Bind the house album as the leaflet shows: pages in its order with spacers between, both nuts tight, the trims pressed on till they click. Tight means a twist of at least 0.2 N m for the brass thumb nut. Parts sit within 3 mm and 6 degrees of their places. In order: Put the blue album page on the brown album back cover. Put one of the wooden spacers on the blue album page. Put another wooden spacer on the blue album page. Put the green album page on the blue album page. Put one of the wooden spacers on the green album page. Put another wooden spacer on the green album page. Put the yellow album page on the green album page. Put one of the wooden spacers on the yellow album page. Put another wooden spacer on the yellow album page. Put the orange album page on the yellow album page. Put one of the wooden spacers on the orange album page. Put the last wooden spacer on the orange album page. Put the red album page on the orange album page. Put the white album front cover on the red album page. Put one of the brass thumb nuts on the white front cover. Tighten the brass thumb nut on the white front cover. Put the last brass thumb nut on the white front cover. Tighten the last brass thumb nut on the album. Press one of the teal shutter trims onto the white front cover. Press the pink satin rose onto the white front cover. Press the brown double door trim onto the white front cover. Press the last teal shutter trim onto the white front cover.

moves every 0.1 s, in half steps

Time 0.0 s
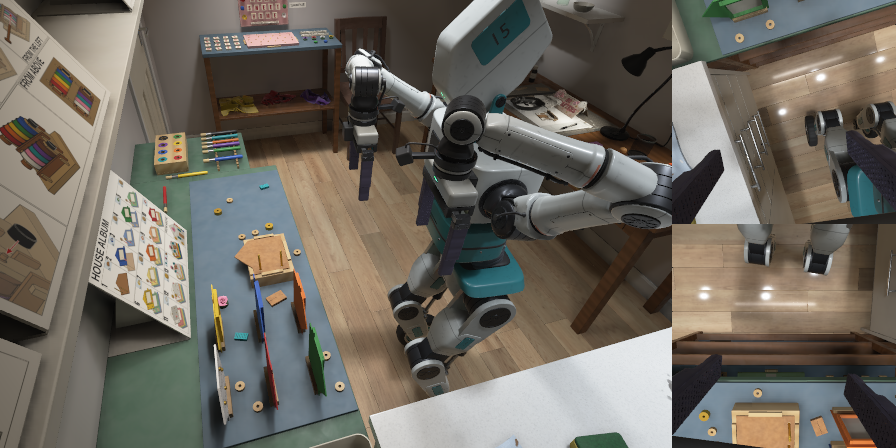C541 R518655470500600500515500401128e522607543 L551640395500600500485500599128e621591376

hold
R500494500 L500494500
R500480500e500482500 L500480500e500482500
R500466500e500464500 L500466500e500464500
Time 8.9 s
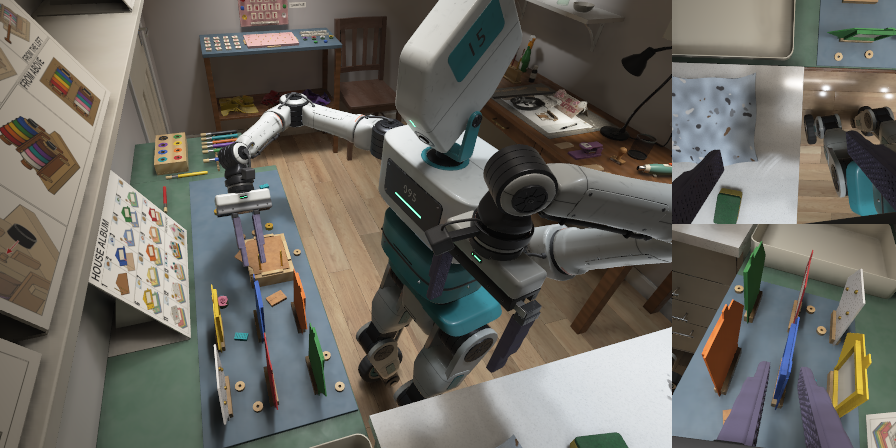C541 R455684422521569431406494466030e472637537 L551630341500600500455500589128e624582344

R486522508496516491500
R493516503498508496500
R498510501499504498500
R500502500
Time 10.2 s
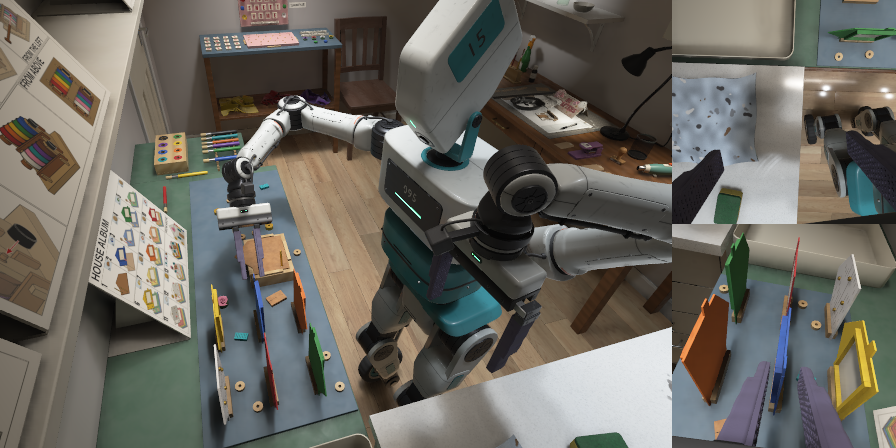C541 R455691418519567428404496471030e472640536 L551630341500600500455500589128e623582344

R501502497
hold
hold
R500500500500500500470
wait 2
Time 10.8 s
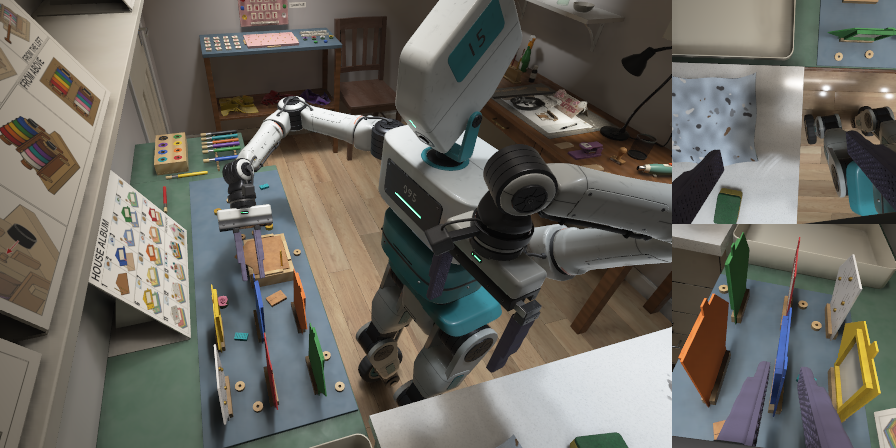C541 R455692418519567428404496471030e472640535 L551630341500600500455500589128e623582344

hold
hold
hold
R500498500
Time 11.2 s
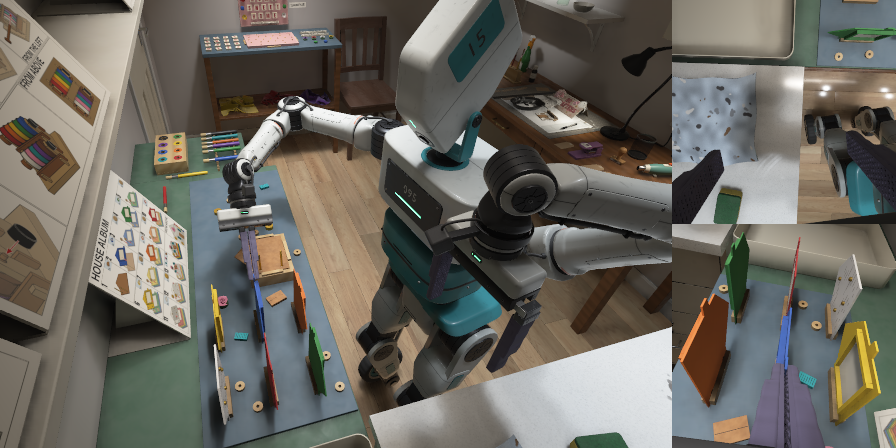C541 R455692418519567428404496471002e472640535 L551630341500600500455500589128e623582344

R500488500
R501478502
R497466508498502496500
R496460515496506491500
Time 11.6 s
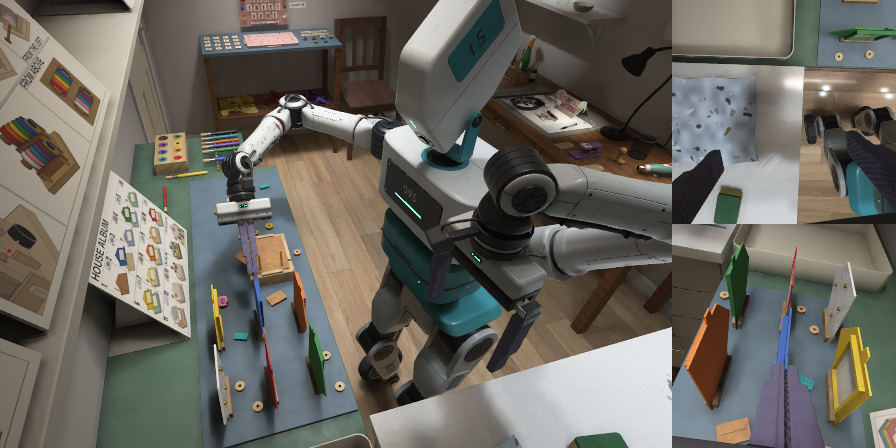C541 R455686419519566427404497473001e472638536 L551630341500600500455500589128e623582344

R490468528491512484500
R487482540487516480500
R486490548484520474500
R484496548486520471500
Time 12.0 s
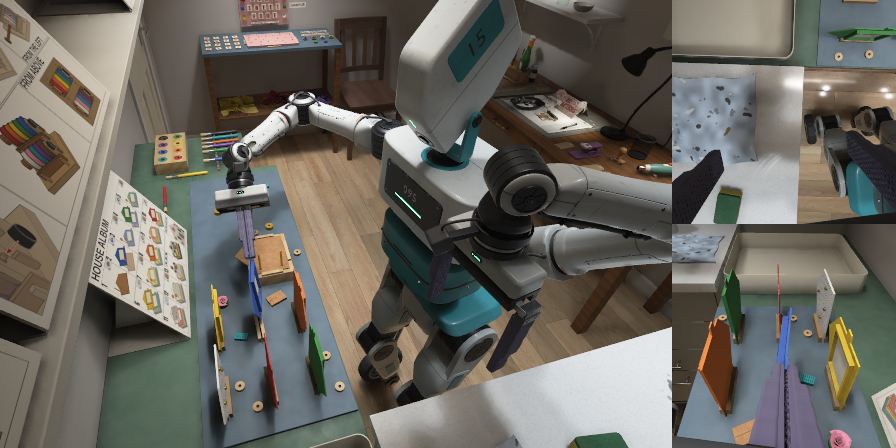C541 R452682428519555419402512485001e478640545 L551630341500600500455500589128e624582344

R483498547486520473500
R485498546486520473500
R484496544486522473500
R483496542486522473500
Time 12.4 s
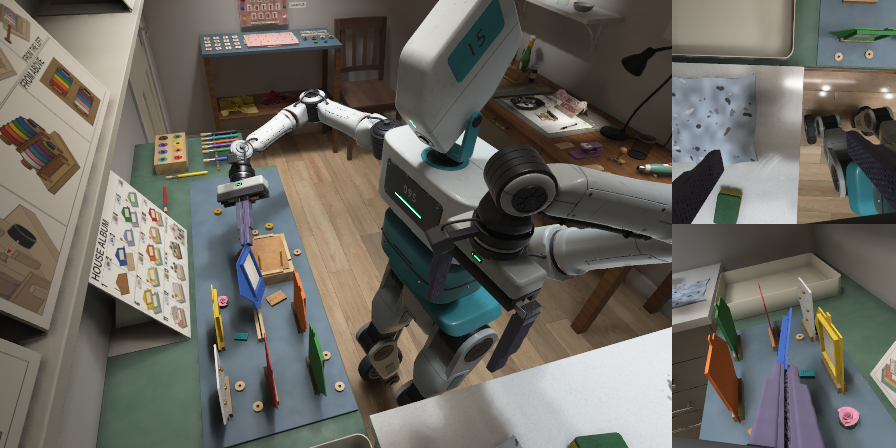C541 R448681438515542411405532499001e486642553 L551630341500600500455500589128e624582344

R483498542484520474500
R482498540484520474500
R484496538486520471500
R484496533486520473500
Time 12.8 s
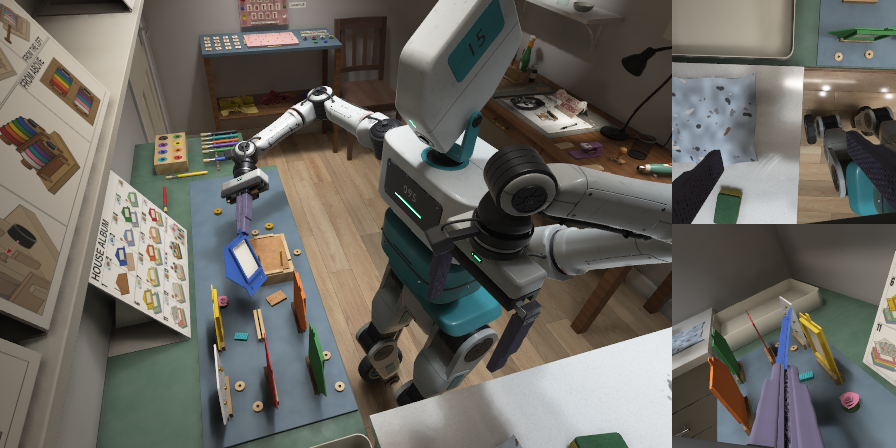C541 R444681447508529405415551508001e493641559 L551630341500600500455500589128e624582344

R483500531486520473500
R483502531484522474500
R482504529484522474500
R483504527486520473500
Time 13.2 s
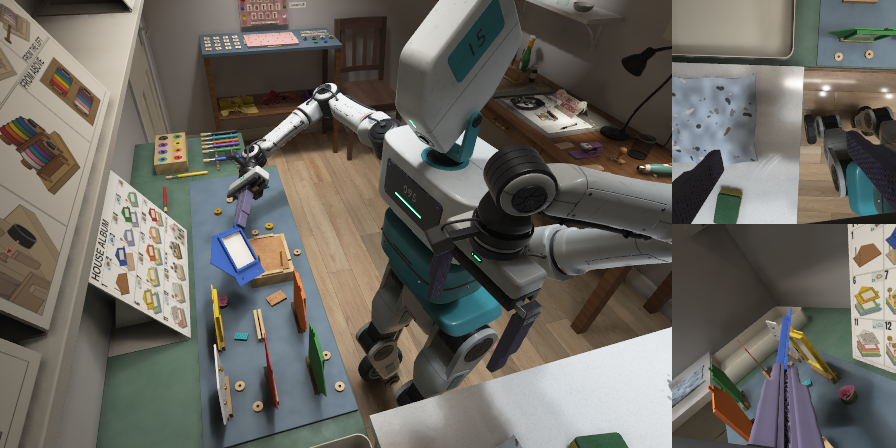C541 R441681454497518402429569515001e497641562 L551630341500600500455500589128e624582344

R484506524486520473500
R489508524486522473500
R498510525484522474500
R506512528484520472500
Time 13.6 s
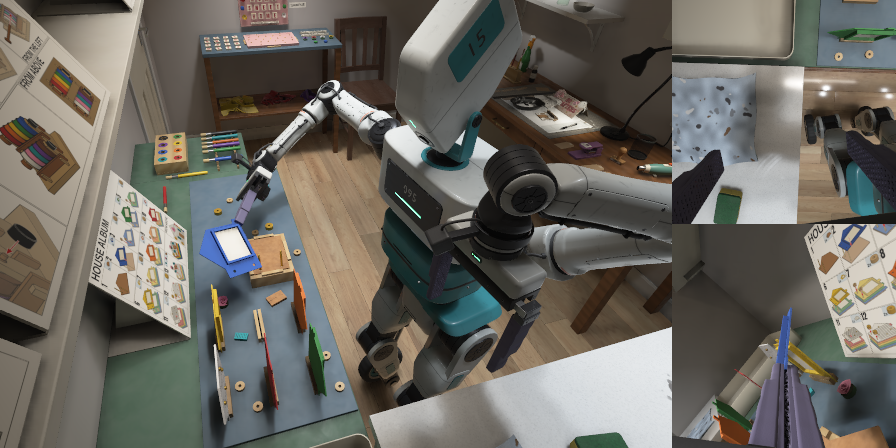C541 R439683459483508402448584516001e501639564 L551630341500600500455500589128e623582344

R513514531486520471500
R520516531486520473500
R525518533484520474500
R529518533484520474500
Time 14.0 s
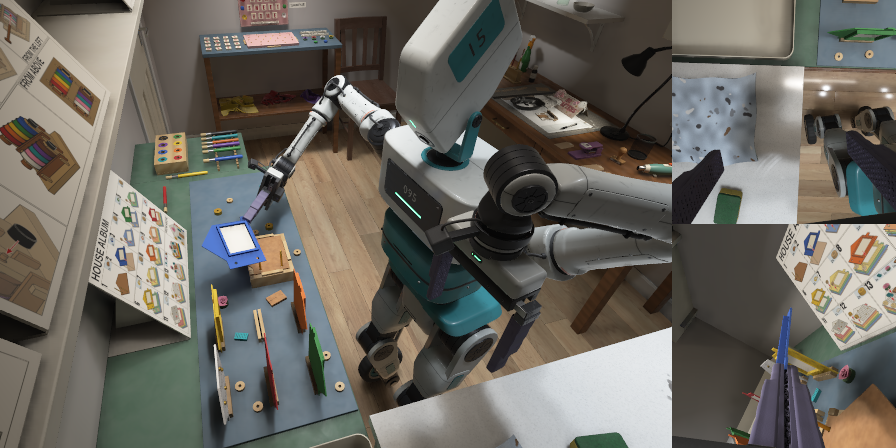C541 R444687467469502405469594513001e507636567 L551630341500600500455500589128e623582344

R533518536486520473500e529488512
R540518537486520473500e533488512
R552520539484518474500e533484512
R559524542485518476500
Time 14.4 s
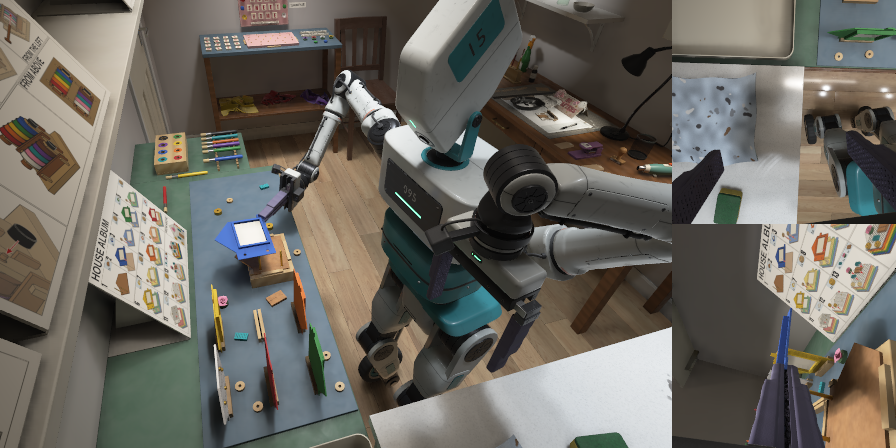C541 R454691475455500411490599505001e514632570 L551630341500600500455500589128e623582344

R556524539489514481500
R546522530492510486500
R527516517494504492500
R509510507
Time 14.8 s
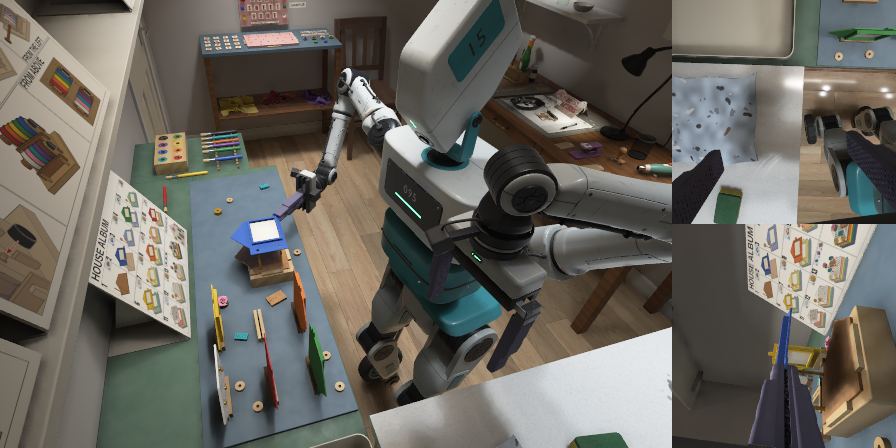C541 R462695481449500414500600500001e517630570 L551630341500600500455500589128e623582344

R503506501500500500500
hold
hold
hold
R500502500
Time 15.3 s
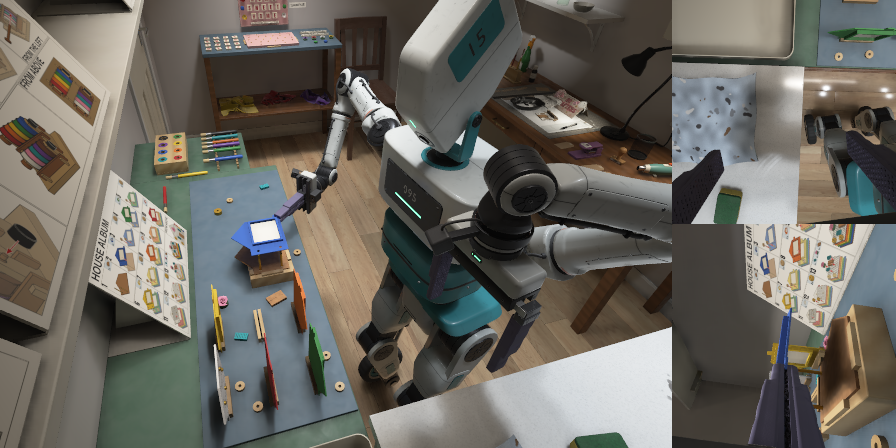C541 R462696481448500414500600500001e516631570 L551630341500600500455500589128e624582344

R500506500
R500512500
R500516500
R500518500
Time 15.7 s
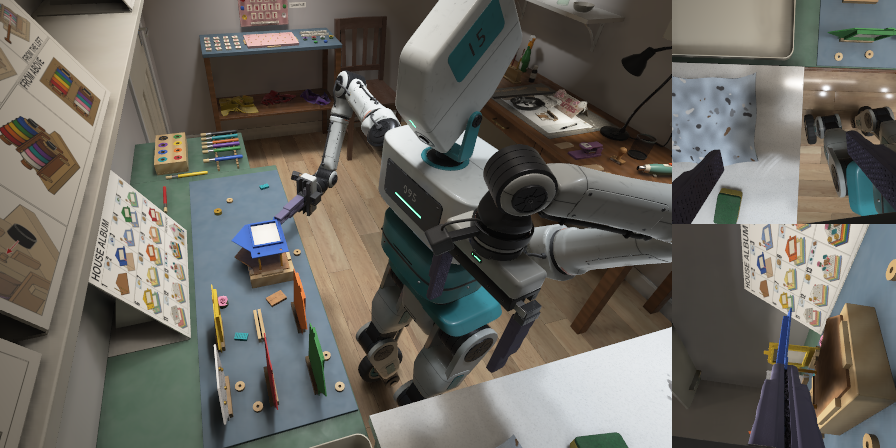C541 R462699481448500414500600500001e514632570 L551630341500600500455500589128e624582344

R500520500
R500520500502502499500
R500520500
R500514500500500500500
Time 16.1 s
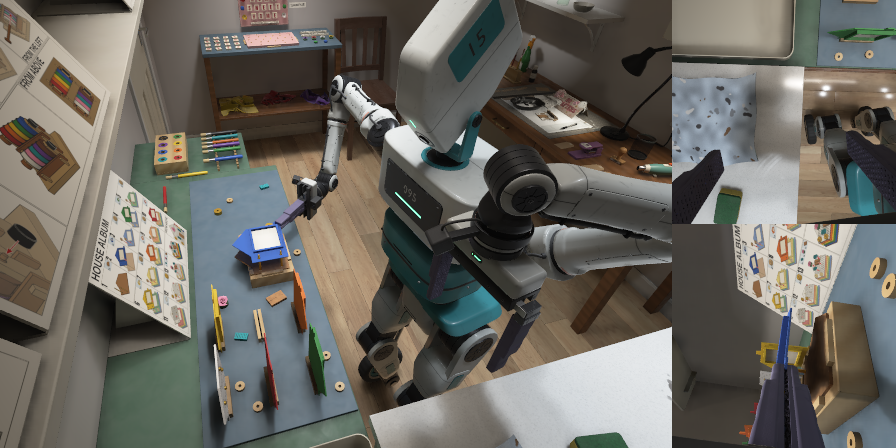C541 R462703481448501415500600501001e511635569 L551630341500600500455500589128e624582344

R500508500
R500504500
hold
hold
R500504500503500501500
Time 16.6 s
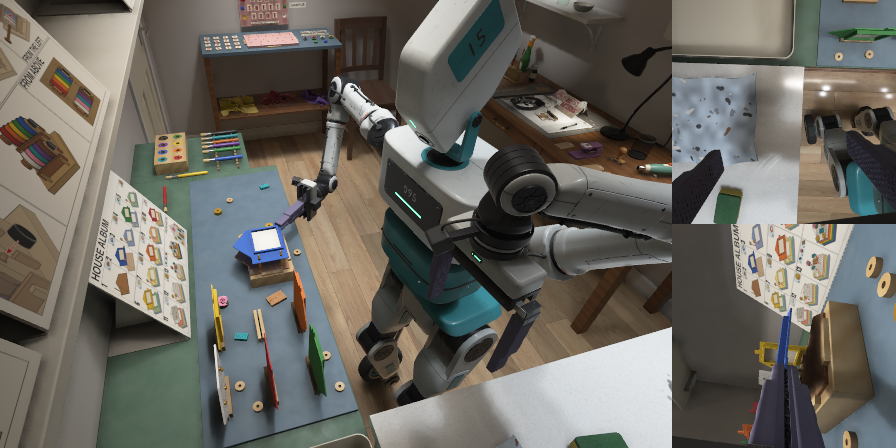C541 R462704481448501415500600501001e510636568 L551630341500600500455500589128e624582344

R500510500505500502500
R500520500511500504500
R500526500515500504500
R500522500512500503500
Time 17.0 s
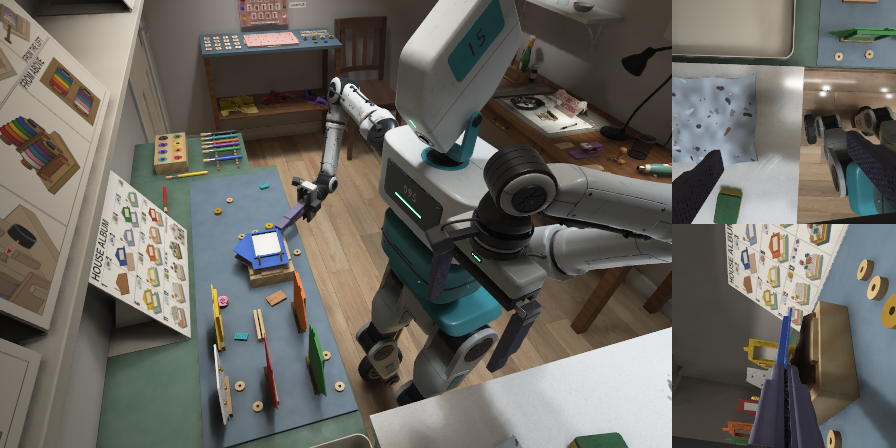C541 R462708481448506415497600508001e509636568 L551630341500600500455500589128e624582344

R501514497508500503500
hold
R500502500
hold
hold
